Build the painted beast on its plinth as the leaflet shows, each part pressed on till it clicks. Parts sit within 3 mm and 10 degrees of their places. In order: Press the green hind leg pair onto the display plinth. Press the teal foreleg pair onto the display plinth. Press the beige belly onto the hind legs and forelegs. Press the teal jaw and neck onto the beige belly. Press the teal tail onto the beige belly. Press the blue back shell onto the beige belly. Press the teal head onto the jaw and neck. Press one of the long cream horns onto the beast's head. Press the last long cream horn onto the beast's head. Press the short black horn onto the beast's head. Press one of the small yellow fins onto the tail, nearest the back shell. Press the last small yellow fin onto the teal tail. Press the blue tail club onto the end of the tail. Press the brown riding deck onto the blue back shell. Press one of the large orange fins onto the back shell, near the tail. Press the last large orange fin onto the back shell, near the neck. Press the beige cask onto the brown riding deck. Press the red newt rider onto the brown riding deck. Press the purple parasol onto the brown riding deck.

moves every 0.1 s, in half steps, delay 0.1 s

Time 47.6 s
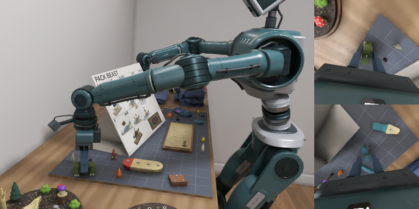C516 R484603600499600500433499574029e548530636 L451611441499600500480500598034e522532434

hold
hold
hold
hold
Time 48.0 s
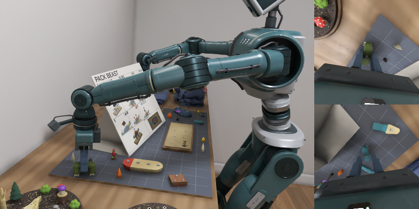C516 R484603600499600500433499574029e548530636 L451611441499600500480500598021e522532434

hold
R503506501500498500500 L500486500
R504516500499498498500 L503472501
R504528500499498498500 L516466505500502500500
R500534500 L533470512
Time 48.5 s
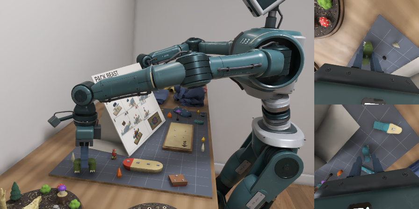C516 R484605600500600500432500574029e548531636 L451607441499600500480500598021e523531433

R500532500 L562482520500504500500
R500526500e498508496 L589492528502508499500e551468433
R500514500e499500498 L604494539502510499500
R500504500 L607494550501510497500
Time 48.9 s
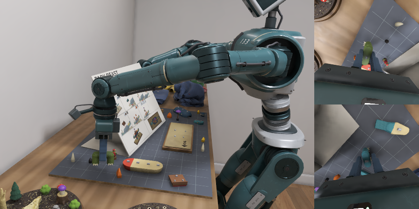C516 R485612600500600500432500573029e547534635 L467603446499600500484500599021e531524421

L597494565501510497500
R500502500500500500470 L585494580501510497500
L574492594500510500500
L567492603500510500500
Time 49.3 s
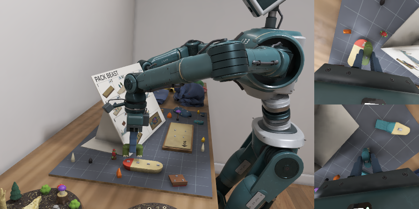C516 R485612600500600500432500573021e547534635 L487601462499600500492500600021e539521413

L564494606501510497500
L564494606501510497500e460486544
L563494605502510499500
L563492605500510500500
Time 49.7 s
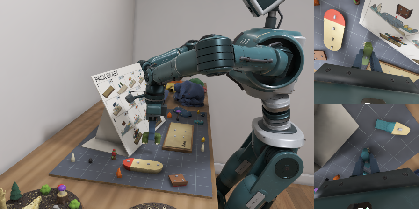C516 R485612600500600500432500573018e547534635 L501600485499600500499500600021e533519419

L564492606500510500500
L564494606502510499500
L563494605502510499500e455494587
L563492603502510499500e460492595
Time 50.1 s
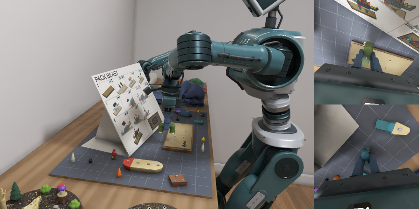C516 R485612600500600500432500573018e547534635 L515598508499600500507500600021e522518435

L560492597500508500500
L554496587500508500500
L540510563502506499500
L525524539502504499500
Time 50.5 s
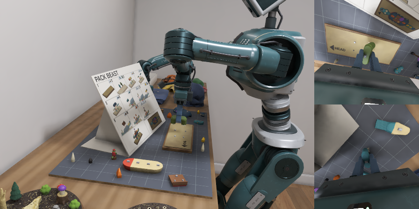C516 R485612600500600500432500573018e547534635 L528597528499600500514500599020e514518456

L510530520
L503530505
L499520498
L499508498
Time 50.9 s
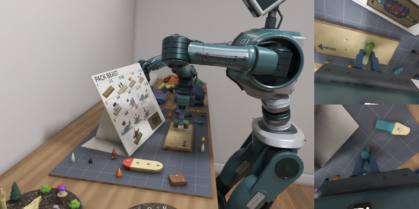C516 R485612600500600500432500573018e547534635 L530604532499600501515499599020e513522463

hold
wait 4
L504502498
L505504497497500499500
L504504498
